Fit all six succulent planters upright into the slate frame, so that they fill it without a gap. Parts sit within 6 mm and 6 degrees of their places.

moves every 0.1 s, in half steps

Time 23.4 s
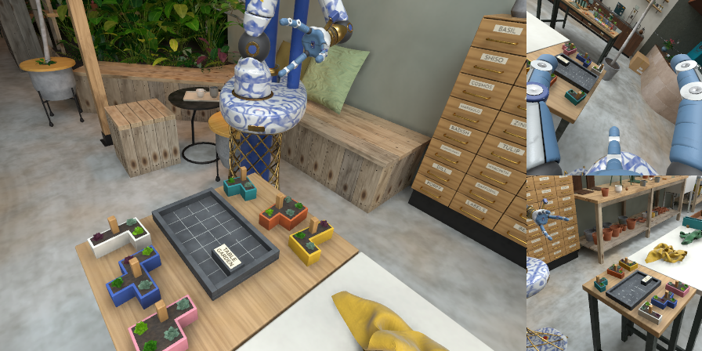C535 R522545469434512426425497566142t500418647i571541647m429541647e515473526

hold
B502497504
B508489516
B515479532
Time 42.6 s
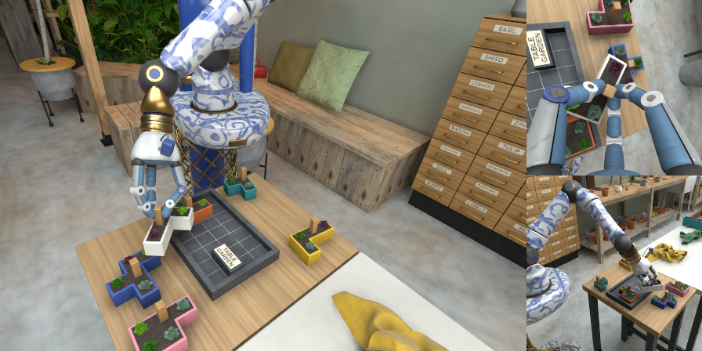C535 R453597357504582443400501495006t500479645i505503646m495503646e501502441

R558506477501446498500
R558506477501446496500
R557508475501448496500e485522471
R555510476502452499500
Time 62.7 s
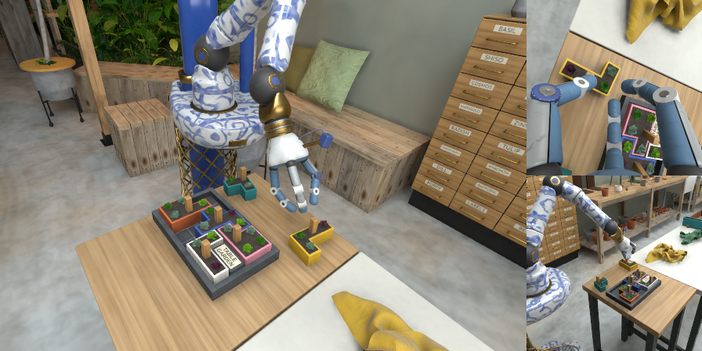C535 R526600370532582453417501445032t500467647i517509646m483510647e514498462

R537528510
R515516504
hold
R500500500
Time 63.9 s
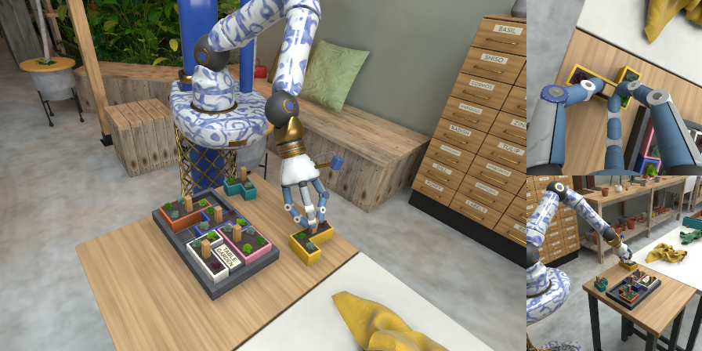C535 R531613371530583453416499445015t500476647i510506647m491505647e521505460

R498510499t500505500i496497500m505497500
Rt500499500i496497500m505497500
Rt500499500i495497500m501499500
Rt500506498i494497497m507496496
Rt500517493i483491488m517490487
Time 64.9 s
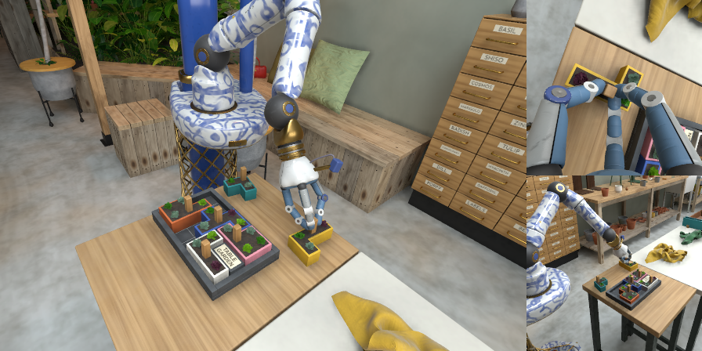C535 R530613371530583453416499446006t500479646i506503646m495503647e521506460

R485452508500512500500
R468432516498524499500e473446542
R452422524498536499500e463436556
R442424529499544502500e458438559
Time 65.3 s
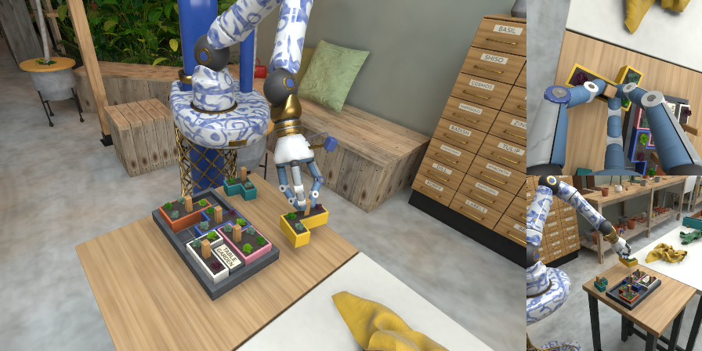C535 R524600375522582447408499461006t500479646i506503646m495503647e515495468

R435434532499548502500e477458566
R433444531498550501500e519494578
R433452531498552501500
R433458531499554502500
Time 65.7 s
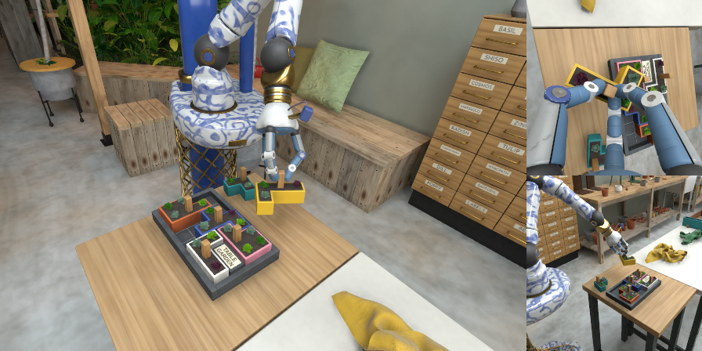C535 R508587381501582443400499497006t500479646i505503646m495503647e516491485

R431462532499556502500
R431468532499554504500
R431474530499554504500
R431482530499556504500
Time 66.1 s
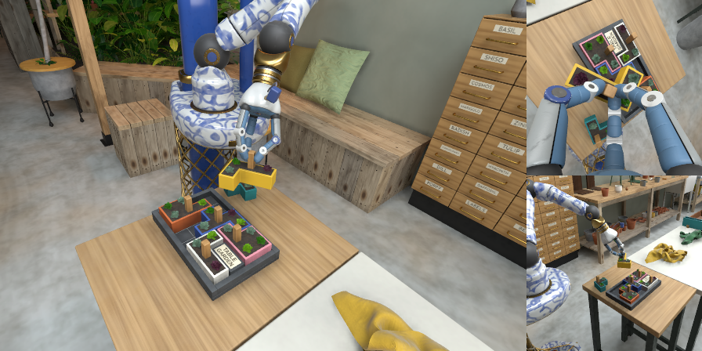C535 R493580389478582447407499537006t500479646i505503646m495503647e530505496

R431492530499554504500
R434516529499552504500
R436542528499550502500
R453568520501536502500
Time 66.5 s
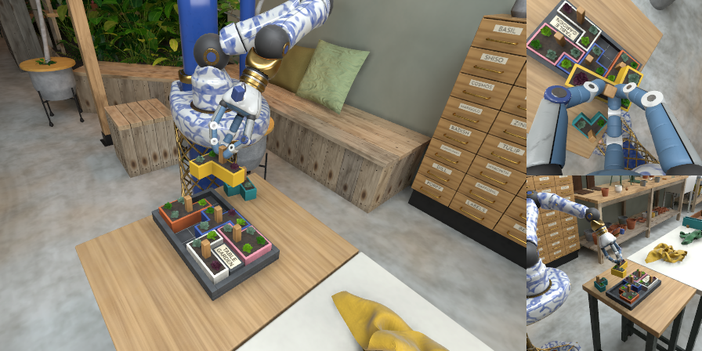C535 R478584395458581459429498570006t500479646i505503646m495503647e538520493

R471582513501522502500
R486570506500510500500
R498546501
R499522502500500500500
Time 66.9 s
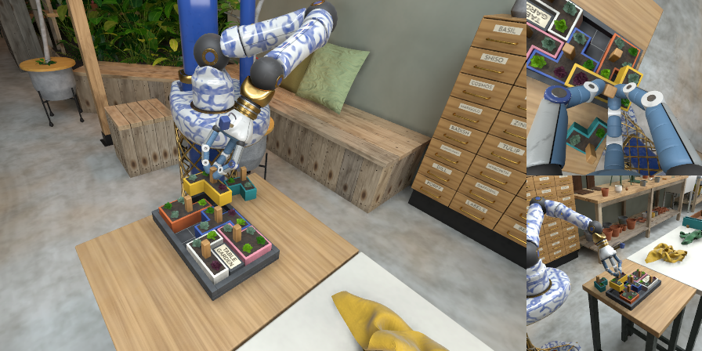C535 R474599397453581464436497577006t500479646i505503646m495503647e541527488

hold
hold
hold
R502504501501500498500
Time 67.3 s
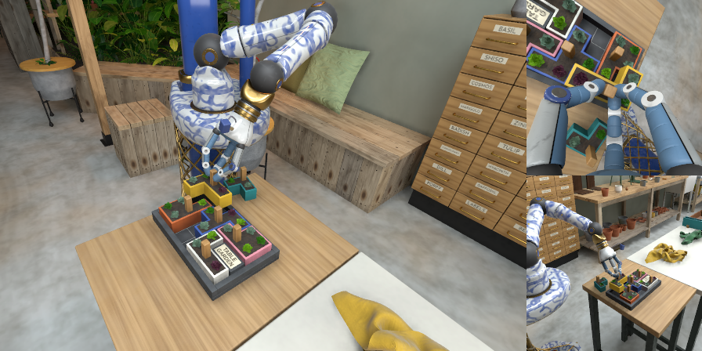C535 R474600397453581464436497577006t500479646i505503646m495503647e541527488

R502512501501500496500e500500494
R500520500501500496500e500504492
R500524500
R500528500
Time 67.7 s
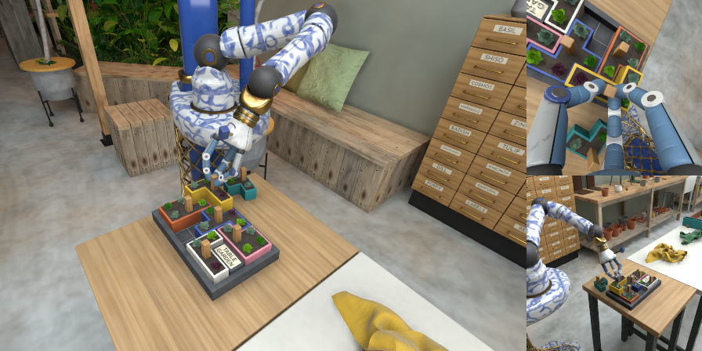C535 R474604397455582465436498577006t500479646i505503646m495503647e541528486

R500528500
R501528502
R499524502
R500514500
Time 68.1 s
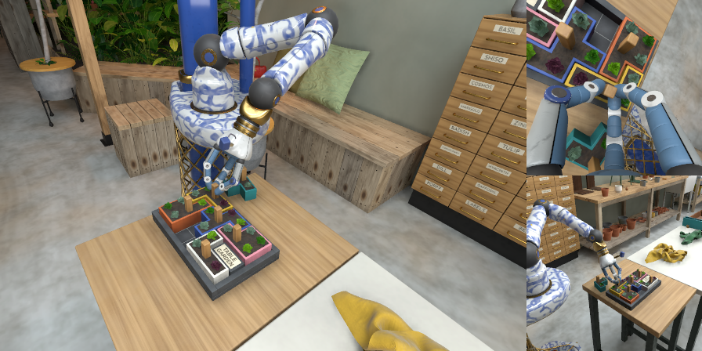C535 R474610397455582465436498577006t500479646i505503646m495503647e542530484

R500504500
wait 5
R500500500
hold
hold
Rt500488500i506504500m494503500
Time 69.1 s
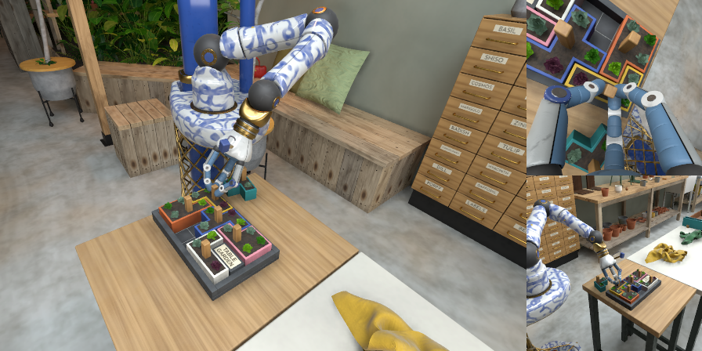C535 R474611397455582465436498577006t500479646i506503646m496503646e542530484

Rt500490498
Rt500492497i506504500m494503500
R501500498t500490499i508505501m493504500
Rt500495501m493504500
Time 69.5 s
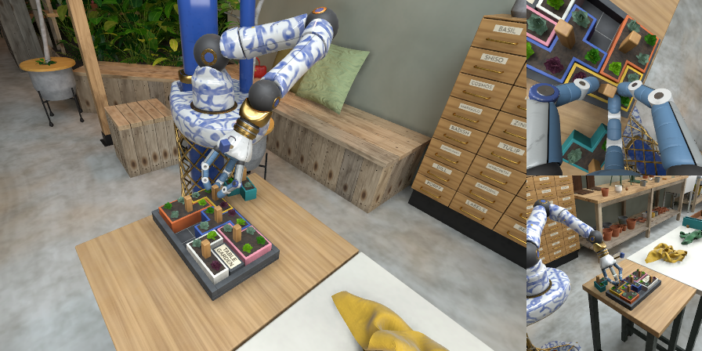C535 R474611397455582465436498577022t500469644i512507646m490506646e542530484

Rt500497503m494503501
Rm496502501
hold
hold
hold
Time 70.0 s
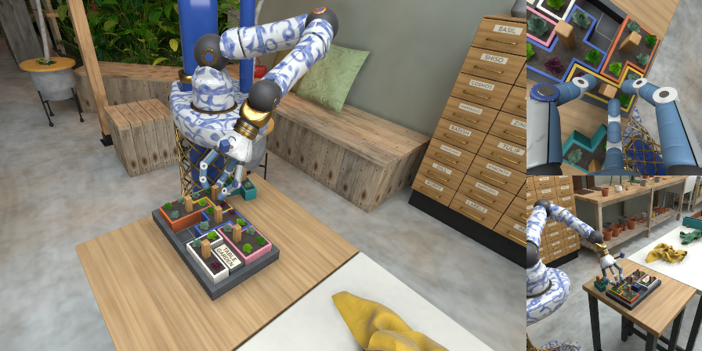C535 R474611397455582465436498577031t500466646i516510646m484509647e542530484

R506482514501504498500
R519464530501508496500
R535458553504512493500
R548462574507518490500
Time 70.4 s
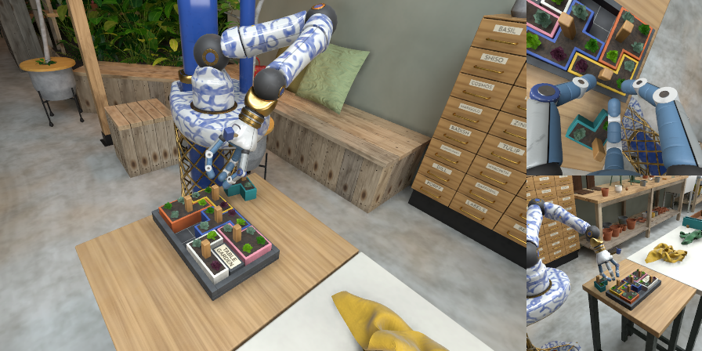C535 R478605404456584468440499580031t500466646i516510646m484509647e542528493

R553480586508520488500
R553498586508520488500e496510580
R538510563505516491500e497514555
R523516536504510495500
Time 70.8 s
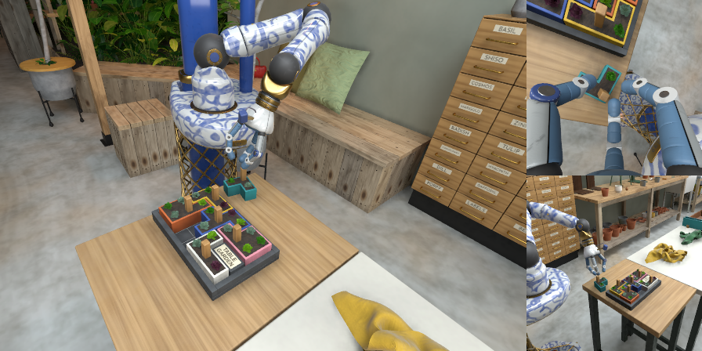C535 R489603421460589477452501588031t500466646i516510646m484509647e541529510

R510512515
R503504505
hold
R500500500
R500502500500502500500t500503500i498499500m503498500
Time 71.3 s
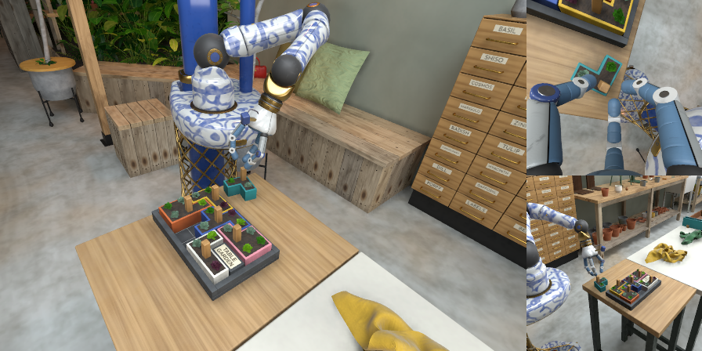C535 R490605423460589479454500589031t500466646i516510646m484509647e541530511

R500510500t500505500i496498500m505497500
R500520500502502499500
R500528500t500505500i496498500m505497499
R501530498t500505500i496497500m505497499
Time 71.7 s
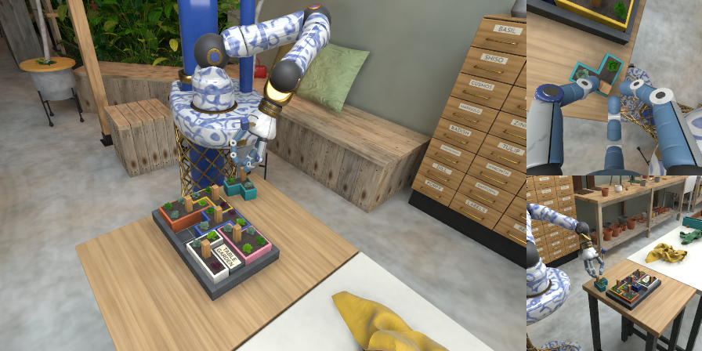C535 R490609423460590481455499589022t500471646i513508646m489506647e541531509

R500524500t500505500m505497500
R500516500t500505500i496497500
R500508500t500505500i496498500m504498500
Rt500499500i496498500m504498500
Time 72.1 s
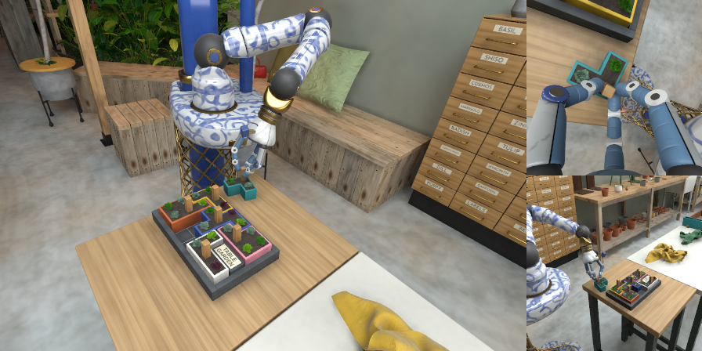C535 R490613423460590480455499589012t500476647i509505647m493504647e542532508

Rt500499500i496497500m500499500
Rt500505498i495497497m505497497
Rt500515494i484491489m516491488
Rt500523489i476486479m525485479
Rt500524488i473485477m528484476
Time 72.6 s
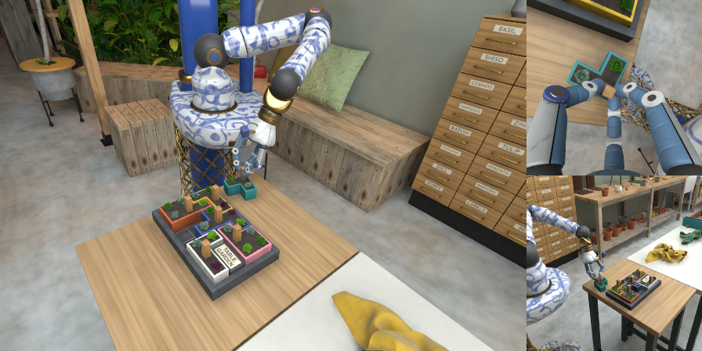C535 R490613423460590481455499589007t500478646i506503646m495503646e542532508

Ri474485478
R500494500
R497474495500496500500
R493448490500490500500
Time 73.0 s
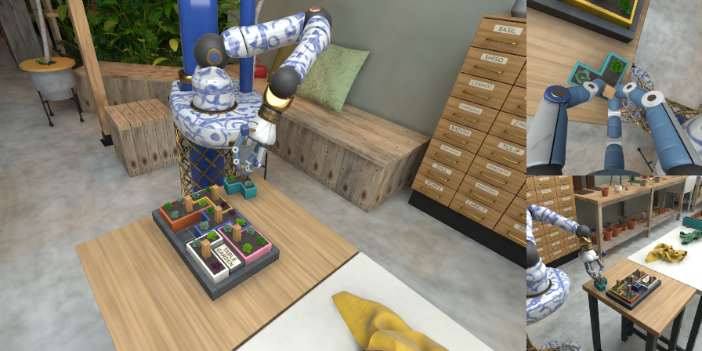C535 R490611423461590480454499589006t500479646i505503645m495503646e542531508

R484424477499478502500
R475410464498464501500
R467412455498454499500e465418484
R464420450498450499500e454410472
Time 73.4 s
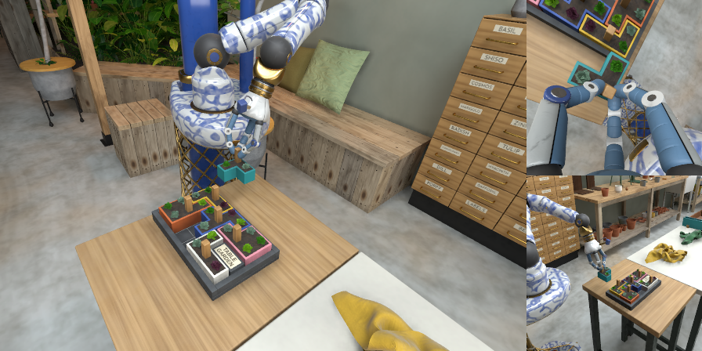C535 R485593415468590470433500574006t500479646i506503645m495503646e536516507

R463434446498448501500
R461446445498446501500
R460456443498444501500
R460468443498444501500
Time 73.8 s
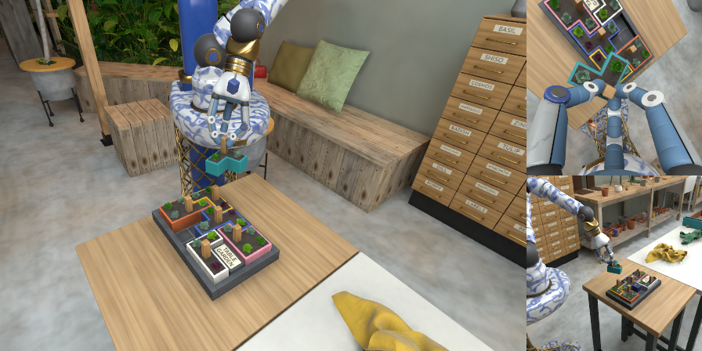C535 R477581403483590459409501541006t500479646i506503645m495503646e519493497

R462482444498444499500
R462492444499444498500
R462498444498444499500
R464500444496444499500e391474430
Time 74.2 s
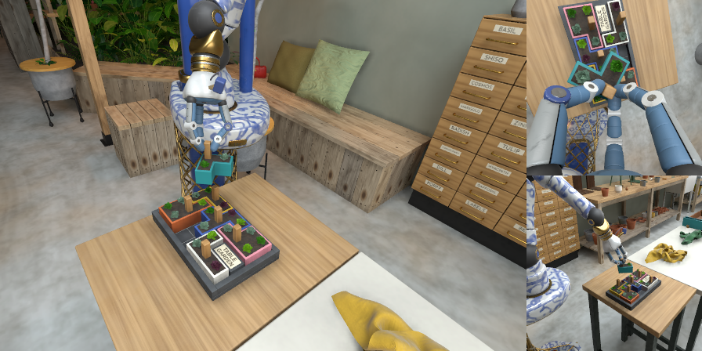C535 R470579390502590456400502499006t500479646i506503645m495503646e490476481

R464502444497446497500e434498423
R464508442499446498500e466518414
R464522442499444498500e483534398
R464538444499444498500
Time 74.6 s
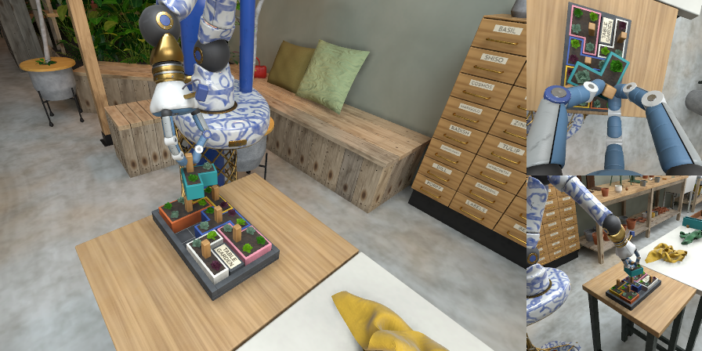C535 R462581377521589459409503459006t500479646i506503645m495503646e481479462

R471562454499454498500
R480582467501468496500
R490576483501482498500
R499558496
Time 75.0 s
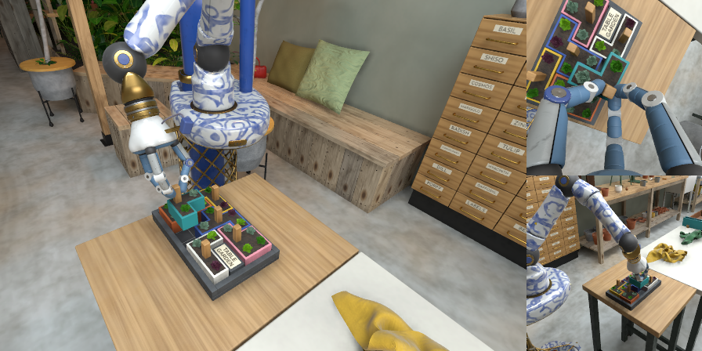C535 R457595369532588466423503437006t500479646i506503645m495503646e477491442

R503532503
R501512502
hold
hold
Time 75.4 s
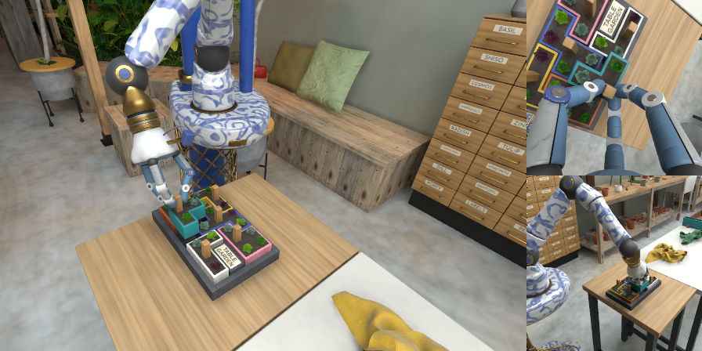C535 R457600369532588465423503437006t500479646i506503645m495503646e477493440

hold
hold
R499506502
R501514504
R501520504
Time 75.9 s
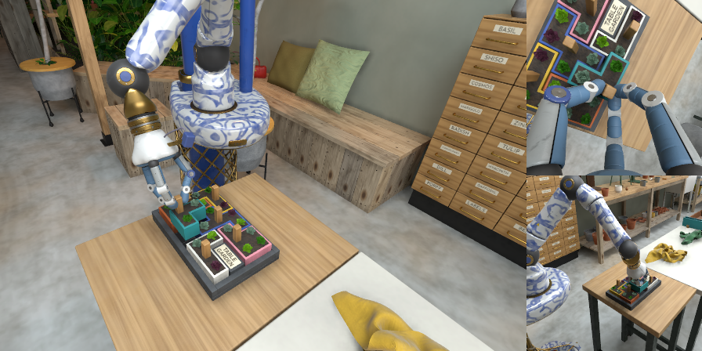C535 R458601370532588465423503437006t500479646i506503645m495503646e477493439

R499524502
R498530499e504520480
R500532500
R500530500
